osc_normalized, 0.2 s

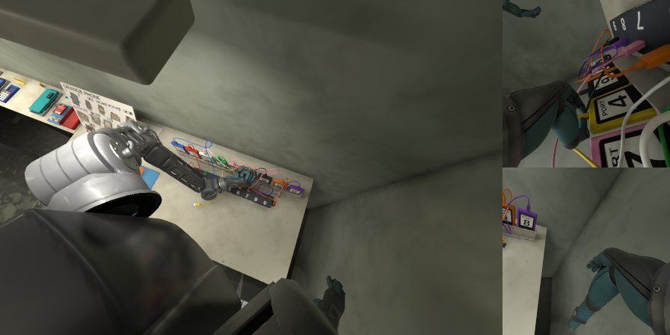R 251 -266 257, -1 0 -100, 100 0 -1, 96, tips 15 -12 123, 21 106 124, 4 106 125, -13 107 122. L 348 256 166, 93 36 -7, -37 91 -20, 0, tips 12 -38 104, 18 -57 108, 7 -45 62, -10 -44 56. Base. Camera 191 42 970, 19 25 -95, 80 -59 0

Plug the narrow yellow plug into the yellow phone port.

[0.000, 0.000, 0.000, 0.000, 0.000, 0.000, -1.00, 0.000, 0.000, 0.000, 0.000, 0.000, 0.000, 0.000, 0.000, 0.000, 0.000, 0.000, 0.000, 0.010, -0.002, 0.017, 0.000, 0.000, 0.000, 1.00, 0.000, 0.000, 0.000, 0.000, 0.000, 0.000, 0.000, 0.000, 0.000, 0.000, 0.000, 0.000, 0.000, 0.000, 0.000]
